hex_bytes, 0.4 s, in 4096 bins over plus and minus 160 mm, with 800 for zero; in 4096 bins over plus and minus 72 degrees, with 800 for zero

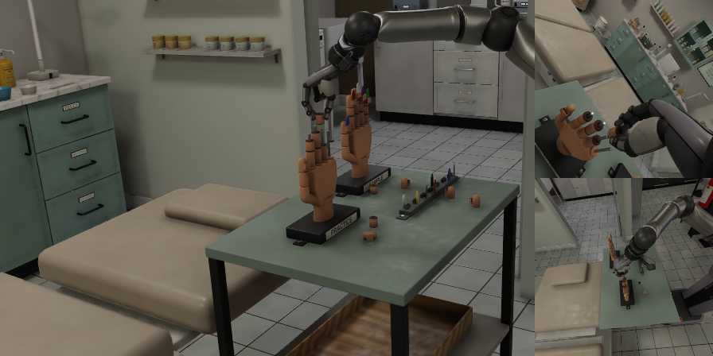R 84 353 1461, 0 100 0, -88 0 48, 11, tips 12 28 104, 20 52 105, 5 51 105, -8 36 47. Base. Camera 1468, -3 31 95, 100 8 0

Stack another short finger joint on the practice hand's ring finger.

7FC7E38F78118037FFFFF800800800800800800800800800800800800800800800
